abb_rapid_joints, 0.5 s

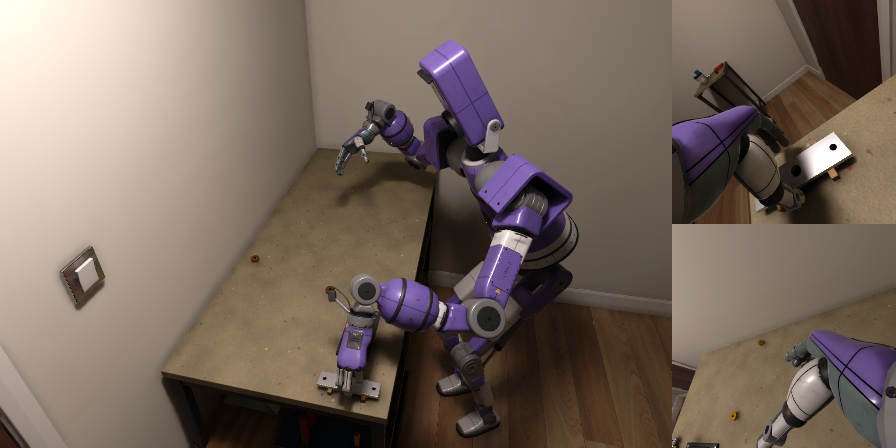R joints 23 55 49 137 -93 92 -86, 393 -296 267, 30 81 -51, 73 -54 -42, 96, tips 15 -12 123, 21 106 124, 4 106 125, -13 107 122. L joints 69 36 -25 91 9 -103 70, 586 366 46, 0 0 -100, -50 -86 0, 60, tips 16 -9 124, 24 -84 125, 6 -84 125, -10 -40 66. Torso joints 376. Base. Camera 744 1070 975, -17 -81 -56, -97 24 -5
T_ROB_R: MoveAbsJ [23.3,54.9,48.6,136.6,-93.1,92.2,-85.8], vmax, fine, tool0;
T_ROB_R: g_MoveTo 96.0;
T_ROB_R: Set_thumb [14.9,-12.0,123.1];
T_ROB_R: Set_index [21.1,105.6,124.2];
T_ROB_R: Set_middle [3.9,106.3,125.3];
T_ROB_R: Set_ring [-12.6,106.7,121.6];
T_ROB_L: MoveAbsJ [68.7,35.9,-24.8,90.6,9.2,-102.8,69.8], vmax, fine, tool0;
T_ROB_L: g_MoveTo 60.1;
T_ROB_L: Set_thumb [15.5,-8.8,124.5];
T_ROB_L: Set_index [23.7,-83.9,125.3];
T_ROB_L: Set_middle [6.2,-83.8,125.2];
T_ROB_L: Set_ring [-9.8,-40.5,65.8];
Set_torso [375.7];
Set_base [0.0,0.0,0.0];

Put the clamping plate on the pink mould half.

T_ROB_L: MoveAbsJ [67.4,34.8,-25.3,88.4,8.0,-99.8,70.8], vmax, fine, tool0;
T_ROB_L: g_MoveTo 52.8;
T_ROB_L: Set_thumb [15.4,-13.0,124.6];
T_ROB_L: Set_index [23.6,-81.5,125.3];
T_ROB_L: Set_middle [6.1,-81.6,125.2];
T_ROB_L: Set_ring [-9.9,-40.7,65.7];
Set_base [0.0,-0.1,0.0];
